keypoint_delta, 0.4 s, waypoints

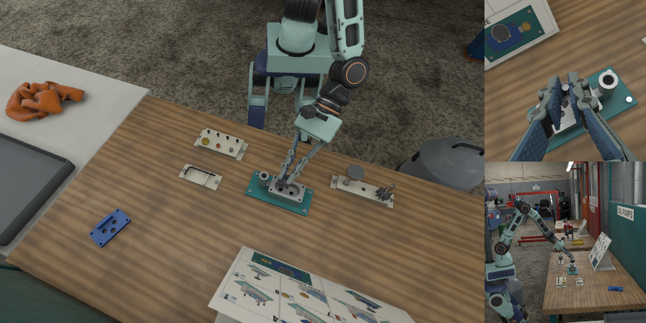R 124 555 298, -43 71 -56, -80 0 60, 11. Base. Camera 681, 1 85 52, 100 -1 0

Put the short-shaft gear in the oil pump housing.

R500509503491499506509499493
